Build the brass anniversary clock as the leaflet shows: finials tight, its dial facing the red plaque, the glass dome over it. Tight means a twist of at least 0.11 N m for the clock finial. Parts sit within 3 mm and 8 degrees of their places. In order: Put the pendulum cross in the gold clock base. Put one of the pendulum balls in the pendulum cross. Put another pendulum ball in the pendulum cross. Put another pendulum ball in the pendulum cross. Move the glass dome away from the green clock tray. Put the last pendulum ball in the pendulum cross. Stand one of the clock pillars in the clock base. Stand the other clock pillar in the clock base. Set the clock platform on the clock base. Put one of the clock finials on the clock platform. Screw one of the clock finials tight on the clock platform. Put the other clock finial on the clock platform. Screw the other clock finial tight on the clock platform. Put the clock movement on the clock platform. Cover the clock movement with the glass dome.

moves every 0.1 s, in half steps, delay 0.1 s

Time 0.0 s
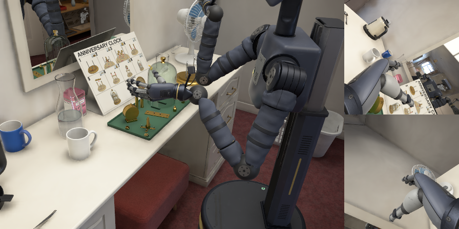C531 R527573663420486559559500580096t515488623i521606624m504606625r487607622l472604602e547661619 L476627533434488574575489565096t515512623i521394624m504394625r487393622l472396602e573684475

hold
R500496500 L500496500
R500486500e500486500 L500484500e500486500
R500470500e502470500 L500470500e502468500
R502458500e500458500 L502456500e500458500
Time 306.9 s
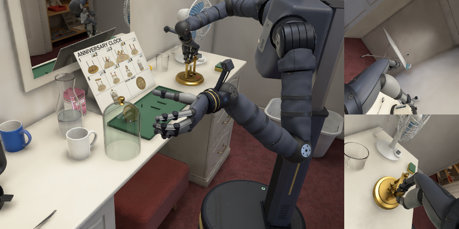C531 R527657664500600500554500584011t515533624i524560626m506559626r490542557l478542551e579589681 L494594418401488489490490599096t515512623i521394624m504394625r487393622l472396602e601647455

Rt500495500i500504500m500505500r500500501
Rt500495500i500506500m500506500r500498503l500500503
Rr500499506l500499504
Rl500499503
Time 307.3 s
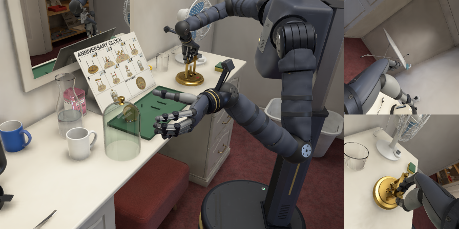C531 R527657664500600500554500584021t514529624i524565625m506565626r490540558l478541553e579589681 L494594418401488489490490599096t515512623i521394624m504394625r487393622l472396602e601647455

Rr500500503l501498505
R500500500500490500500r500500502l501498503
R500500500500456500500t501500500r500500502l501499503
R502500500500420500500r500500502l500500502
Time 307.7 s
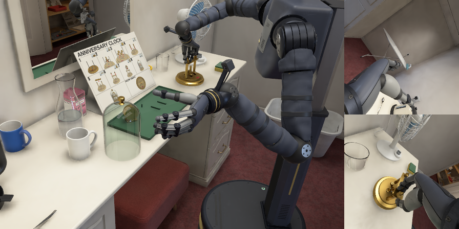C531 R527657664500600500547500588024t514527624i524567625m506566626r490540563l479539558e581588681 L494594418401488489490490599096t515512623i521394624m504394625r487393622l472396602e601647455

R504500500500404500500r500500502
R504498498498402500500m501501500r500500502
R502500500498402500500
R500500500500402502500
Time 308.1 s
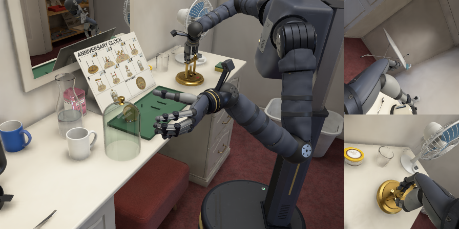C531 R527657664501600500470501596024t515527624i524567625m506567626r490540566l478539560e596583686 L494594418401488489490490599096t515512623i521394624m504394625r487393622l472396602e601647455

R502500500500402502500
R504500500500402502500
R502500500498402502500
R502500500498406500500
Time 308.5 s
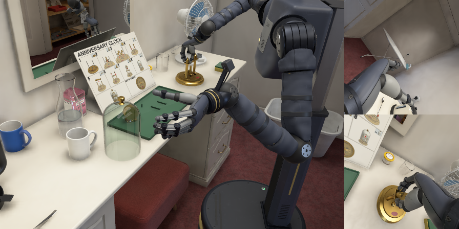C531 R528658664501600500414501551024t515527624i524567625m507567626r490540566l478539560e613575687 L494594418401488489490490599096t515512623i521394624m504394625r487393622l472396602e601647455

R500498502498420500500
R500498502498434502500
R500500502498442502500
R498498504500462502500
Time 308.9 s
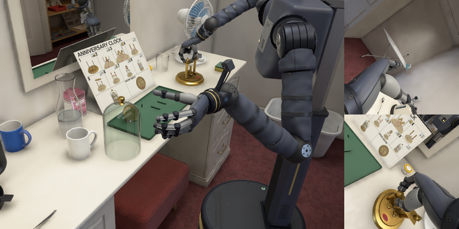C531 R528657664501600500400501500024t515527624i524567625m507567626r490540566l478539560e619571686 L494594418401488489490490599096t515512623i521394624m504394625r487393622l472396602e601647455

R498498504500484502500
hold
Rt500502500i500497500m500497500
Rt500504500i500495500m500494500
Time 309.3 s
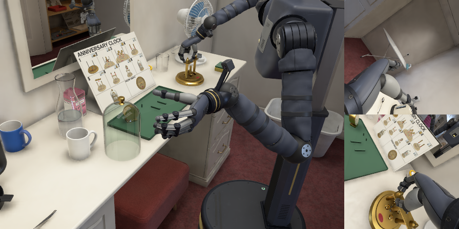C531 R528657664500600500400500493024t515527624i524567625m507567626r490540566l478539560e619570686 L494594418401488489490490599096t515512623i521394624m504394625r487393622l472396602e601647455

Ri500495500
Rt500504500i500495500m500494499
Rt500503500i500495500m500494499
Rt500503500i500495500m500494500
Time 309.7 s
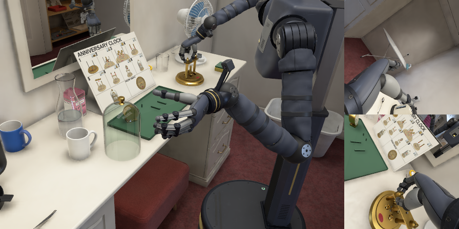C531 R528657664500600500400500493014t515532624i524561626m507560625r490540566l478539560e619570686 L494594418401488489490490599096t515512623i521394624m504394625r487393622l472396602e601647455

Rt500503500i500499500m499500500
Ri499498499m499498499
Rt500507497i499496498m499496497r500500498l501500498
Rt501510497i499494498m500494497r500500497
R500500500500502500500t501507498l501500497
R502500500500518500500m500495498r500500497
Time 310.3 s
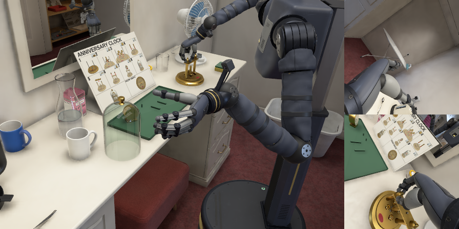C531 R528657664500600500400500493010t515534624i524559625m506559625r490540564l479539558e619570686 L494594418401488489490490599096t515512623i521394624m504394625r487393622l472396602e601647455

R502500498500540500500i499496499r500500497l501500497
R502500498500554500500t501507498
R500500498500564500500t501508497i499494498r500500497l500500498
R500500498500580500500t501510497m500494497l500500498
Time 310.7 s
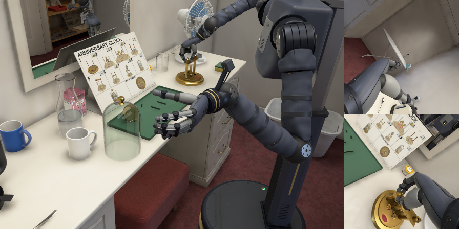C531 R528657664500600500403500524010t515534624i524559626m506559625r490540561l479539555e617572686 L494594418401488489490490599096t515512623i521394624m504394625r487393622l472396602e601647455

R500500498500592500500m500493497r500501497l500500498
R498500498500598500500l500501498
R498500498500600498500i498494498r500501498
R498500498500600498500r500501498l500501499
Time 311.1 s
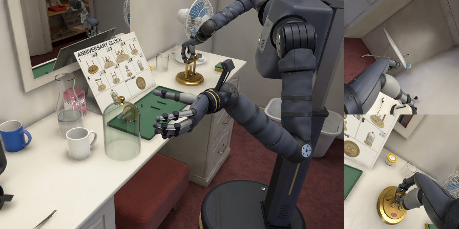C531 R528657664500600499439501579009t515534624i524558625m507558625r490541558l479540552e603580687 L494594418401488489490490599096t515512623i521394624m504394625r487393622l472396602e601647455

R498500498502600498500
R500500498502598498500
R500500498500598498500m499495498r499502499l500501499
R498500498500600500500
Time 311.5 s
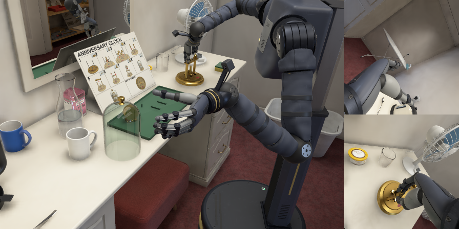C531 R527657664500600500508500600009t515534624i524558625m507558625r490541556l478541552e587589683 L494594418401488489490490599096t515512623i521394624m504394625r487393622l472396602e601647455

R498500498500584498500t501506498i499496499m500497499r500501500
R500500498500546498500t500501500i500499500m501499500r501499500l500499501
Rt500498500i500501500m501501500
Rt500497500i500502500m500502500r500499500
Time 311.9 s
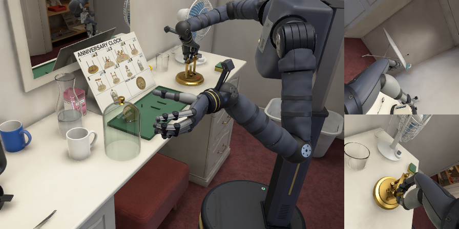C531 R527657664500600500554500584010t515534624i524559626m507559626r491542556l478541551e581593680 L494594418401488489490490599096t515512623i521394624m504394625r487393622l472396602e601647455

Rt500496500i500504500m500503500
Rt500495500i500506500m500507500r500499502l501500501
Rr500499504l500500503
Rl501499503
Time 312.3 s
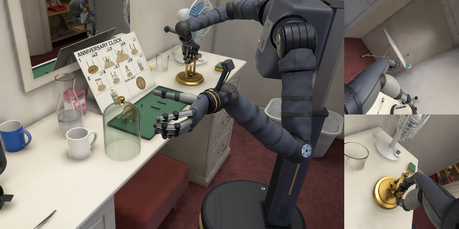C531 R527657664500600500554500584022t515528624i524565626m507565625r491541558l478540553e581593680 L494594418401488489490490599096t515512623i521394624m504394625r487393622l472396602e601647455

Rr499499506l501498503
Rl501499505
Rr500500504
Rr500500502
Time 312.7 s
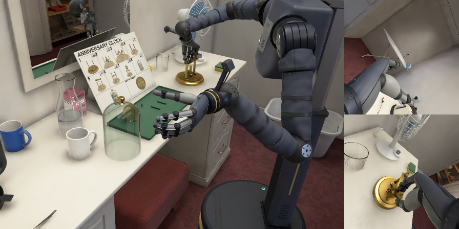C531 R527657664500600500553500584024t515527624i524566626m507567625r490540563l479539557e581593680 L494594418401488489490490599096t515512623i521394624m504394625r487393622l472396602e601647455

Rr500500502
hold
hold
R500498500500460500500
R500500500500418500500
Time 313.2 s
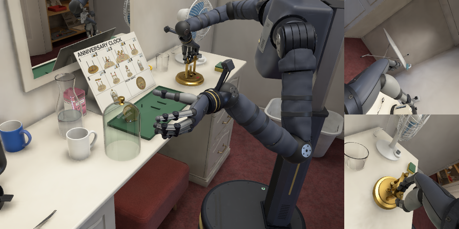C531 R527657664500600500544500590024t515527624i524566626m507567625r490540566l479539559e582592681 L494594418401488489490490599096t515512623i521394624m504394625r487393622l472396602e601647455

R504500500500402500500
R504498500500402500500
R502498500500402500500
R502500500500402500500
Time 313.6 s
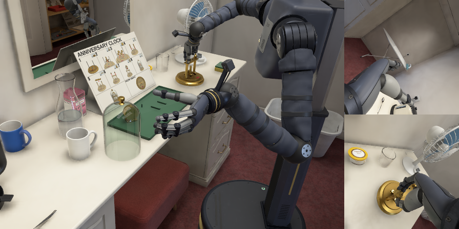C531 R527657664501600500463500593024t515527624i524566626m507567625r490540566l479539559e596585685 L494594418401488489490490599096t515512623i521394624m504394625r487393622l472396602e601647455

R502500500498402502500
R502500500498402502500
R502500500498402500500
R502500502500404500500
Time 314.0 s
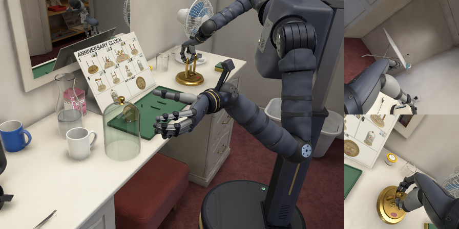C531 R528657664502600500411501545024t515527624i524566626m507567625r490540566l479539559e612575687 L494594418401488489490490599096t515512623i521394624m504394625r487393622l472396602e601647455

R500498502498418502500
R500500502498432502500
R500500502498440502500
R498498504498460502500e500484498
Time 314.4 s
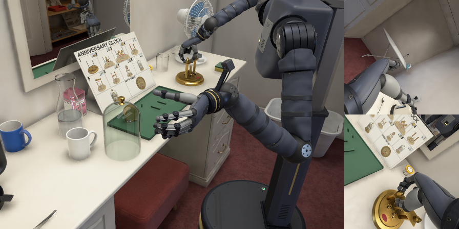C531 R528657664501600500400501497024t515527624i524566626m507567625r490540566l479539559e618569686 L494594418401488489490490599096t515512623i521394624m504394625r487393622l472396602e601647455

R498498504500484502500
hold
Ri500497500m500498500
Rt500504501i500494500m500495500
